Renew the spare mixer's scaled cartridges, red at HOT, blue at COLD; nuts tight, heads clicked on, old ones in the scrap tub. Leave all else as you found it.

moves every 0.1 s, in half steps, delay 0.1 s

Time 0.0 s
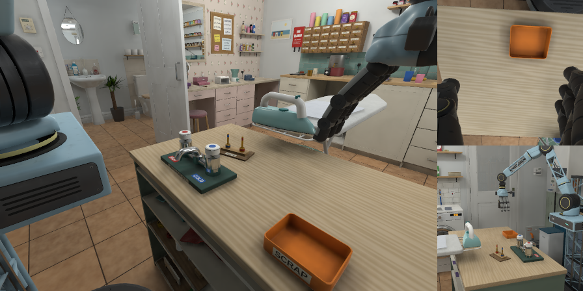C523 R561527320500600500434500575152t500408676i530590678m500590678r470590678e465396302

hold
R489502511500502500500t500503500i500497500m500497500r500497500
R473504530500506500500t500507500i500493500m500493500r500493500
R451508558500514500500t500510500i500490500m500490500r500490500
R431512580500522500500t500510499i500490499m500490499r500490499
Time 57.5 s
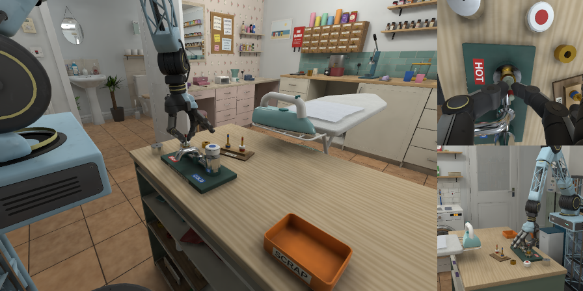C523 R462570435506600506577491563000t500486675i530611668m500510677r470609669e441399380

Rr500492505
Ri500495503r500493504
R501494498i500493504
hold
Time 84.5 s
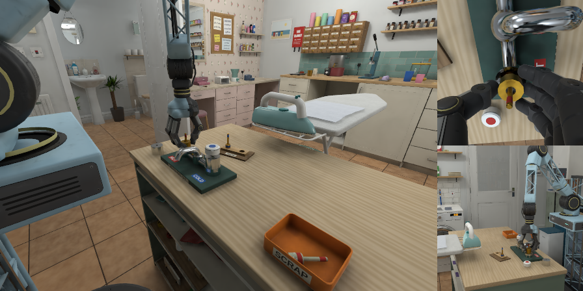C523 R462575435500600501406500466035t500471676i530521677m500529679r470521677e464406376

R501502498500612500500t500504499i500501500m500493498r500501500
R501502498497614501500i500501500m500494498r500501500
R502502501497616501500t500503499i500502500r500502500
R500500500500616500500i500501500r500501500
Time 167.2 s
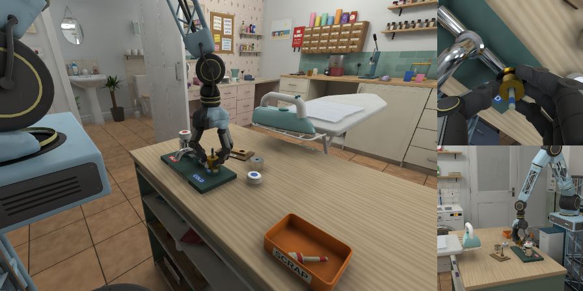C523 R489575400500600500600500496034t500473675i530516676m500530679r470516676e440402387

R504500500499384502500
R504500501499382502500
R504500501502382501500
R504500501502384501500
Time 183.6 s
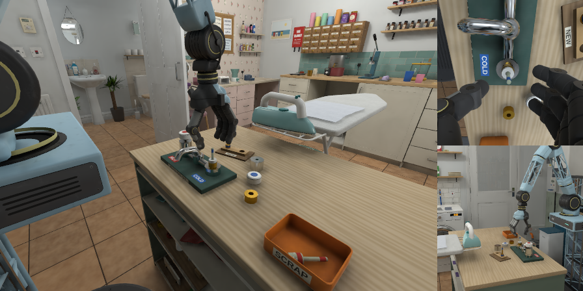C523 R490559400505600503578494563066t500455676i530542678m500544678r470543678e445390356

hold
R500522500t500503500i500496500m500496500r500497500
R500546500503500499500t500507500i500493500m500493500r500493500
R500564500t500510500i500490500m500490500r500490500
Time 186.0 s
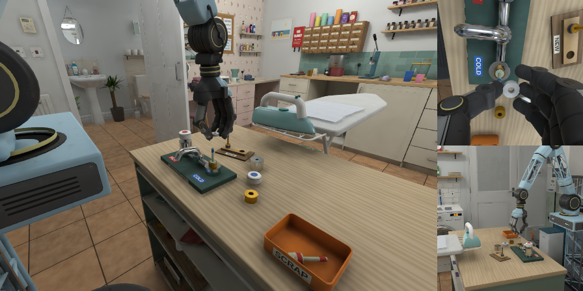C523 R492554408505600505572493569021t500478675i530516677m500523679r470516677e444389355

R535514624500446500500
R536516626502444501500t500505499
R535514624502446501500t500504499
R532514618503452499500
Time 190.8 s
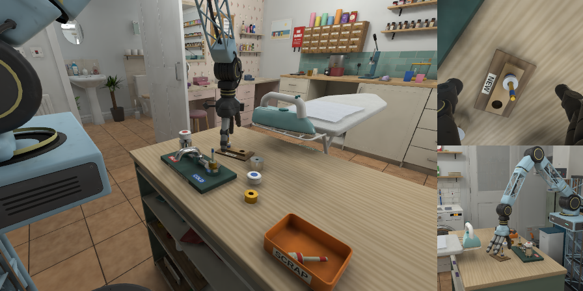C523 R505574451502600507524493597141t500415676i530621660m500580678r470625657e469413384

R492432471500520500500t500509500m500490500
R490442461500522500500t500508500m500489500
R485454447500524500500t500506500m500489500
R481460434500526500500t500506499m500489500
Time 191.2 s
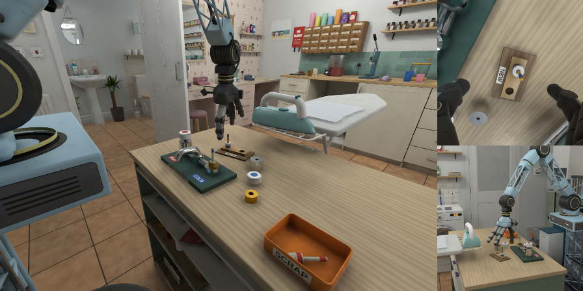C523 R503562444503600507537492593121t500425677i530621660m500569678r470625657e463406377

R480470427500530500500t500507499m500489500
R478478425500530500500t500508500m500489500
R476486415499532502500t500509500m500489500
R474494399500536500500t500509500m500489500
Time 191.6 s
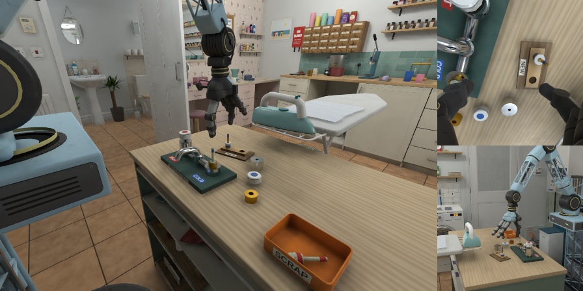C523 R498556429505600507556491582100t500432676i530621660m500555678r470625657e453397368

R469502389500536500500t500509500m500488500
R467508388500532500500t500509500m500488500
R475512410500524500500t500509500m500489500
R482514437498516499500t500509500m500495500
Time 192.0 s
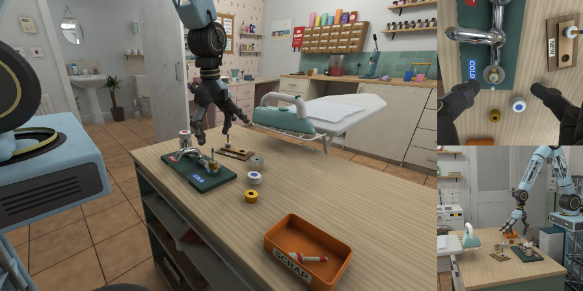C523 R491557404507600507576490565073t500443676i530621660m500540678r470625657e444390356

R491508468t500509500m500496500
Rt500510500
R500500500499500502500t500511500
Rt500507500
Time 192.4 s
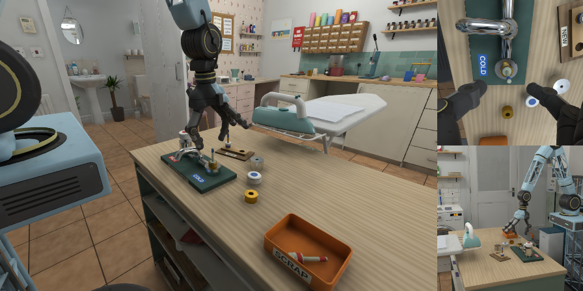C523 R490558400507600506578491562059t500454676i530621660m500536678r470625657e443389355

Rt500502499i500502498m500494499r500499501
Rt500501500i500504497m500499500r500499500
R502502501t500504500m500499500
R503508499t500505500m500497500r500501499
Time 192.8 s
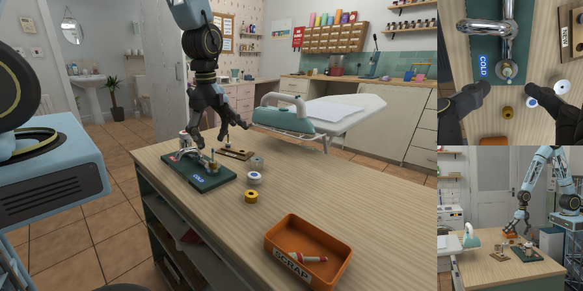C523 R490558400507600506578491562053t500457676i530622659m500534678r470623659e444389355

R503516499t500505500m500495500
R502520501t500505500m500495500
R502520501t500505500m500495500r500503497
R500520500t500505500m500495500
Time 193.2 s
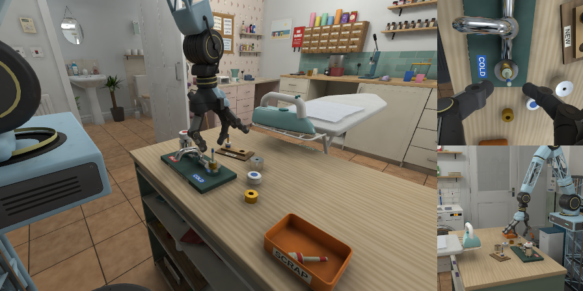C523 R490562400507600506578491562043t500463676i530625657m500529678r470623659e446391357

R500522500t500506500m500495500
R500522500t500506500m500495500
R500522500t500505500m500495500
R500518500t500505500m500495500
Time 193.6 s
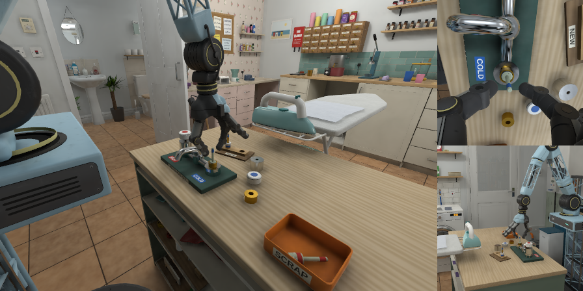C523 R490566400507600506578491562030t500469676i530625657m500523678r470621660e449393361

R500514500t500505500m500495500
R500514500t500505500m500495500
R498512499t500505500m500495500
R500508500t500505500m500495500
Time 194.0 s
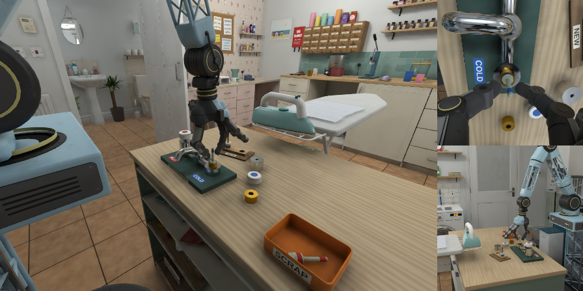C523 R490570400507600506578491562019t500475676i530625657m500517678r470621660e452395363

Rt500505500m500495500
Rt500505500m500495500
Rt500505500m500495500
Rt500505500m500495500
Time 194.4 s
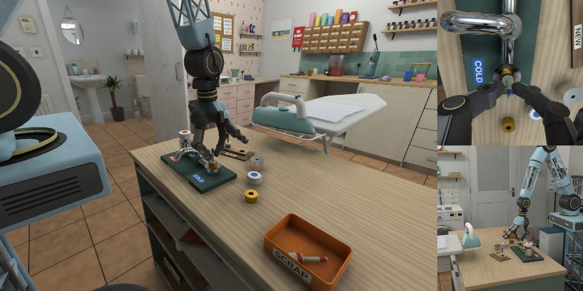C523 R490570400507600506578491562007t500481676i530625657m500512679r470621660e453395364

Rt500505500m500500499
Rt500501500m500498499
Rt500513494i500497503m500477489r500502498
Rt500526486i500493506m500458474r500498501
Rt500535478i500493506m500448460r500495504
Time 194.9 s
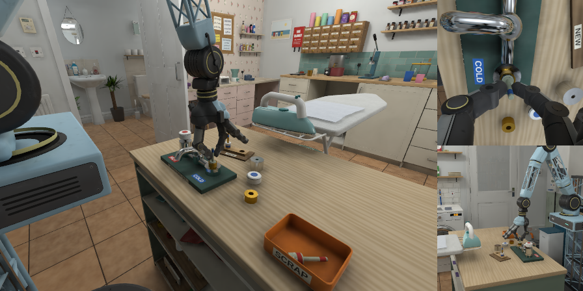C523 R490570400507600506578491562002t500484676i530624658m500510678r470620661e453395364

Rt500534479i500492506m500449461r500494505
Ri500492506r500495504
Ri500492506r500496503
Rt500533480i500492505
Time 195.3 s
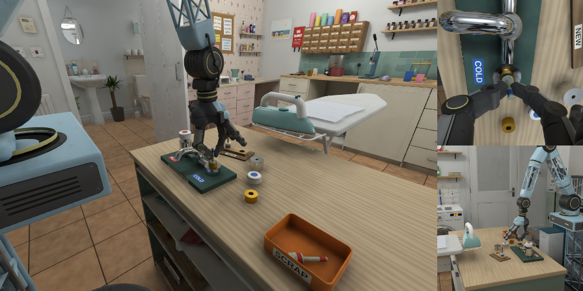C523 R490571400507600506578491562000t500486675i530614666m500509678r470612668e453395364

R500496500i500492505r500497502
Ri500492505
Ri500492505
hold
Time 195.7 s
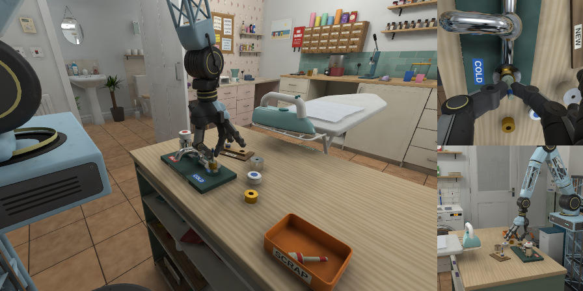C523 R490570400507600506578491562000t500486675i530604672m500509678r470608670e453395364

hold
R498484499
R498474499
R498466499i500500499r500499501
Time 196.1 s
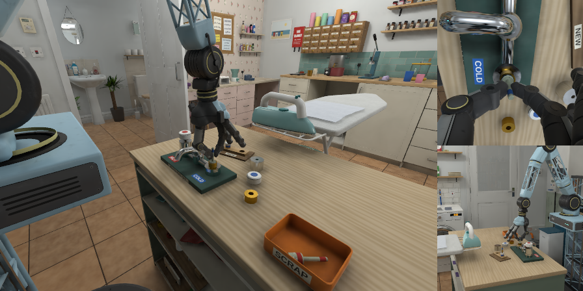C523 R490570400507600506578491562000t500486675i530599675m500509678r470608670e452395363

R498462499
R498462499i500499500r500499500
R498468499i500496502
R500482500
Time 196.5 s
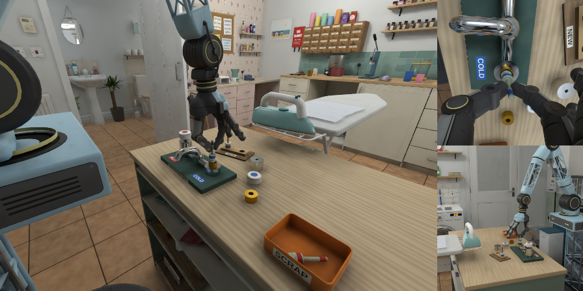C523 R490563400507600506578491562000t500486675i530599674m500509678r470606672e447391358

hold
hold
hold
R505486493500498500500t500529484i500499500m500454468
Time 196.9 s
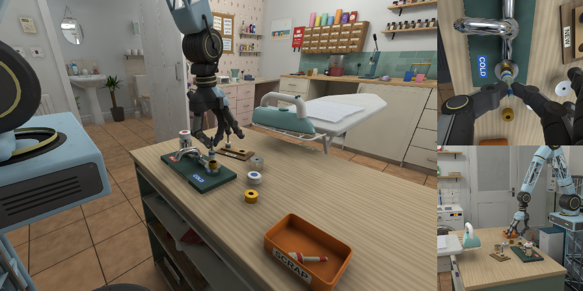C523 R490561400507600506578491562000t500486675i530595676m500509678r470601674e445390357

R510474485503494503500t500524488i500498500m500460475
R522482468506490507500t500519491m500466481
R531496454508486507500t500517492m500470483e527498459
R535502449510484508500t500515493i500501500m500473486e529502464
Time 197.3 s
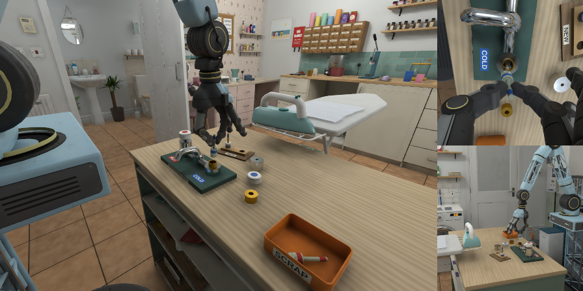C523 R494558394503599510574491567001t500485675i530593677m500509678r470601674e447389349

R533502449511482511500t500514494m500475487e533504466
R534504447512480513500t500514494m500476488e541510467
R535508449511478515500t500513495m500477489e545514473
R533508449511478515500e547516480
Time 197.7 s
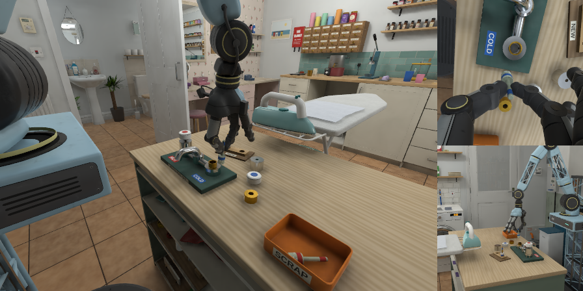C523 R500558385494598517566491575001t500484675i530594677m500509678r470601674e453390343

R538510442510474517500m500478489e557522486
R549512431513466522500e576532487
R556514423515462527500m500479490e597546478
R559516418515458532500t500513495e608560472
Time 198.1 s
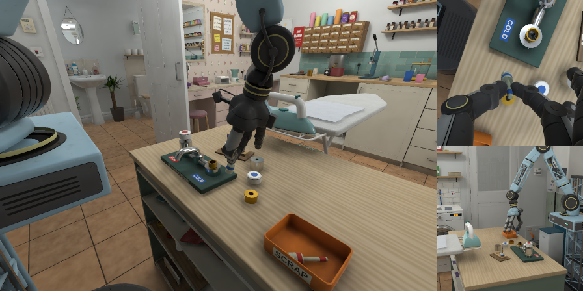C523 R508560372475594523549492587002t500484675i530594677m500509678r470601674e465395340

R559516416512456535500
R562516415509456536500
R562516415505456536500
R563518413501456535500
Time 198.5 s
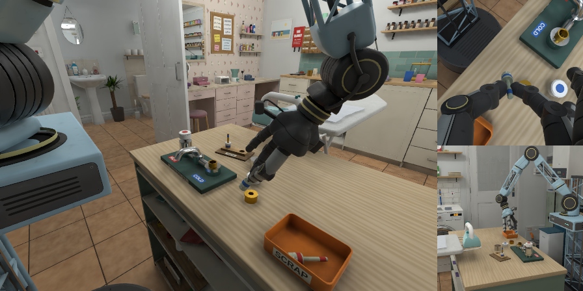C523 R520563354447582519522492597002t500484676i530594677m500509678r470601674e488409333

R563520411499458534500
R564520409496464531500
R555516423496472522500
R539510447497482514500
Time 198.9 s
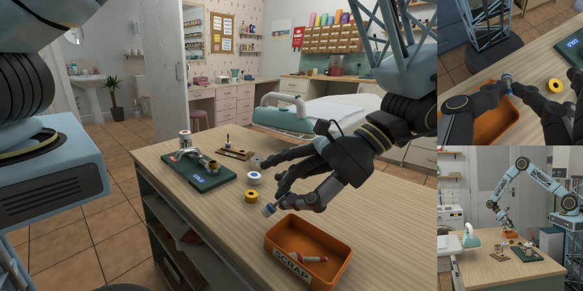C523 R534567332425566500494493600002t500484676i530594677m500509678r470601674e511433329

R517504473497490507500
R506502491
hold
R499500502
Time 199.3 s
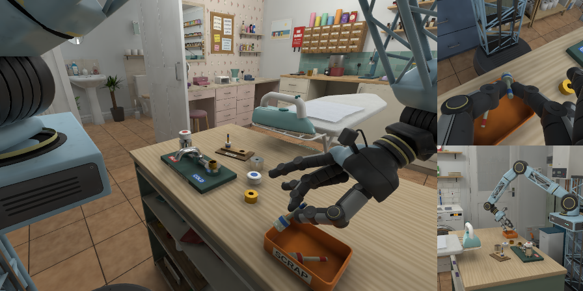C523 R536567329423564496490494599002t500484676i530594677m500509678r470601674e513436329

hold
hold
hold
R499502502
hold
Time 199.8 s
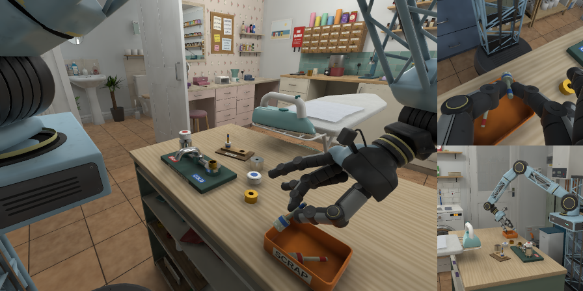C523 R536567329423564496490494599002t500484676i530594677m500509678r470601674e513436329

hold
hold
R507516492500494500500
R514532486499488497500
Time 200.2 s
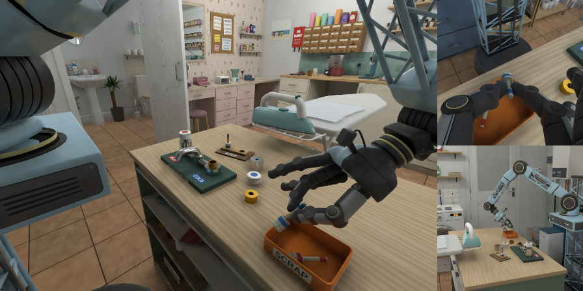C523 R537569328423564495488494599002t500484676i530594677m500509678r470601674e514437329

R516542487498490499500
R511542489500494500500
R507540494
R503536499
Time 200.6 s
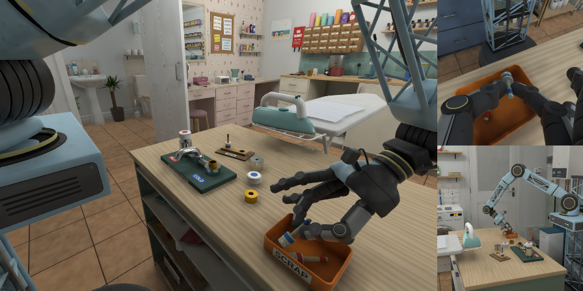C523 R539577326424564491483494598002t500484676i530594677m500509678r470601674e518443330

R507528503
R512524503
R510514502
hold
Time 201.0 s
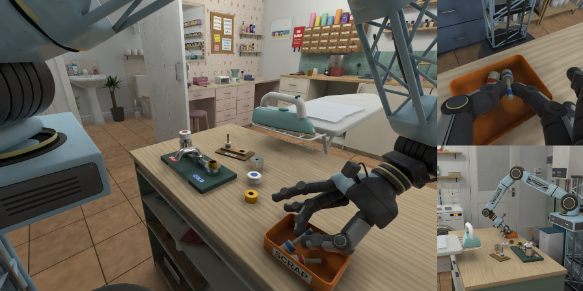C523 R541583326424564491483494598002t500484676i530594677m500509678r470601674e521449330

hold
hold
hold
R500502500t500508496m500486494r500505497
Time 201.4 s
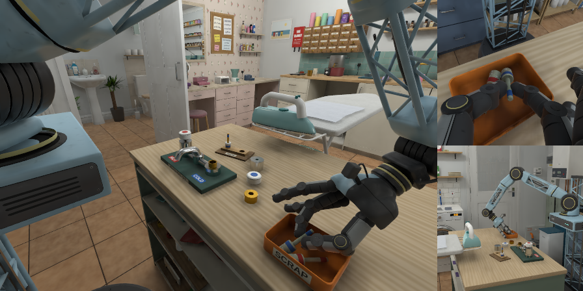C523 R541583326424564491483494598002t500484676i530594677m500509678r470601674e521449330

R500504500t500502499m500497499r500501499
Rt500499500m500501500r500501500
hold
Rt500499500r500502499
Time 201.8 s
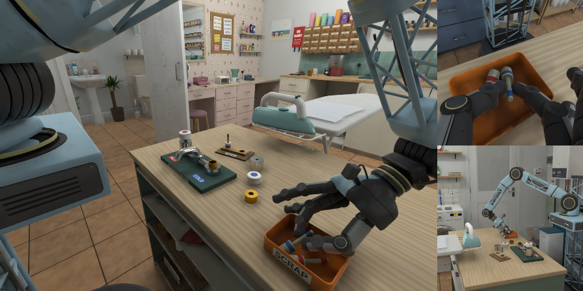C523 R541583326424564491483494598005t500483676i530594677m500512679r470601675e521449330

R500496500t500499500m500500499
R500478500t500496500i500506497m500504499r500504497e492484510
R499460504t500492500i500515492m500511499r500511493e484470509
R494452521500500496500t500489500i500520489m500513500r500517488
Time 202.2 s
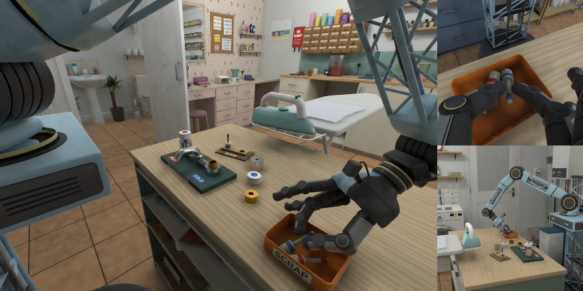C523 R541580326424564491483494598010t500480676i530597675m500513678r470602674e520448330

R486456540500502494500t500488500i500519488m500513500r500515490
R477466575502506490500t500490500i500515489m500509501r500508494
R467478603504508484500t500495500i500510492r500506495
R464486617506510481500t500499500m500503500r500508493
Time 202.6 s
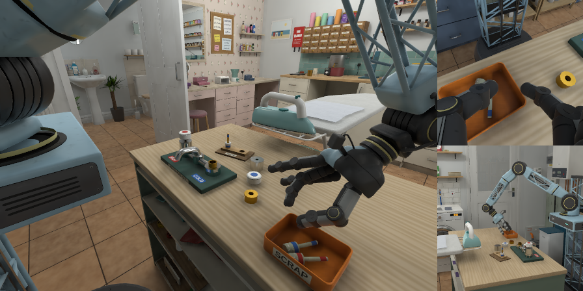C523 R538572338428569493485494599036t500468676i530620661m500528678r470617664e514438334

R463486621504512478500i500503497
R463488619505514476500
R463488621506514474500
R461488620505514472500i500501499
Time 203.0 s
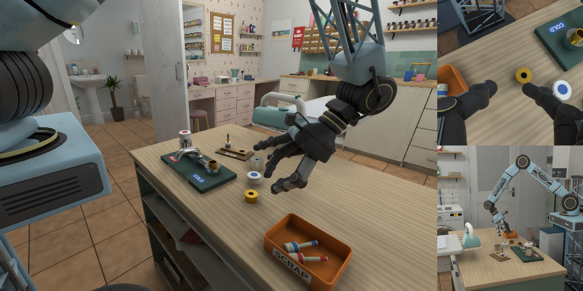C523 R531570364440580501493494600038t500468676i530624658m500530678r470624658e504426342

R461488620504514469500e433444544
R460488622504516469500e429448547
R462488623504516469500
R463490621501514470500
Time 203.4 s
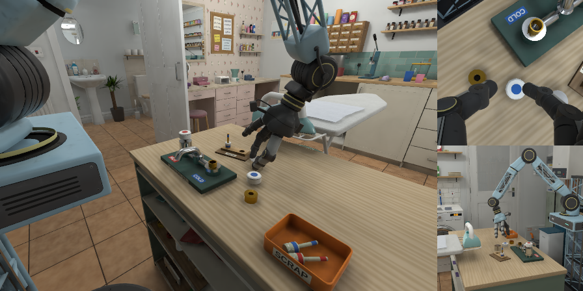C523 R523568390459591507502493600038t500468676i530624657m500530678r470624657e491415351

R461490620501514470500
R460490622501514470500
R461488620500514472500e448480539
R463488621500512474500e467490528
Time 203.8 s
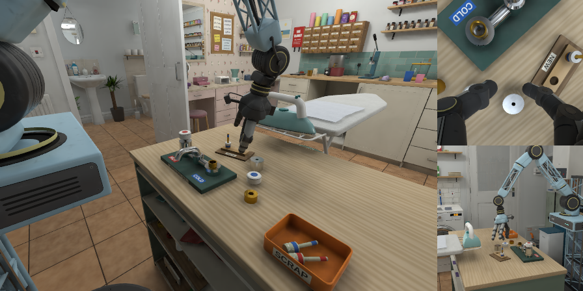C523 R514566419482598510512492599038t500468676i530624657m500530678r470624657e474407365

R463492621499510476500e477498532
R463492619498510478500e481506538
R464492613499508482500e486512542
R471494588501506487500e484510539
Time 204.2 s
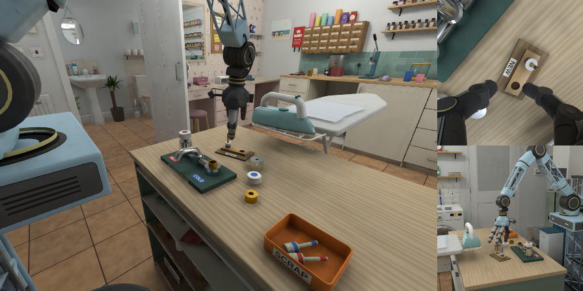C523 R508565441497600509517492598038t500468676i530624657m500530678r470624657e471407370

R482494562501504492500e482508534
R490496530
R498498510
hold
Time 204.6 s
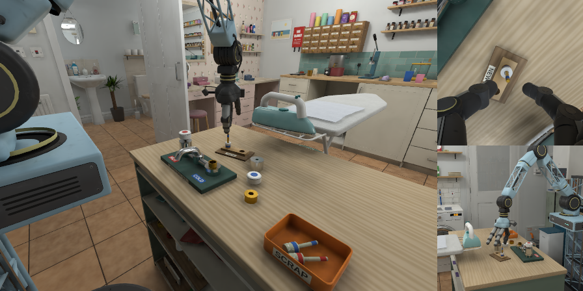C523 R505564452502600508519491598038t500468676i530624657m500530678r470624657e468409377

R501500498500500500500
R500504500t500502500m500499500
R501520498t500505500m500495500
R501540498t500505500
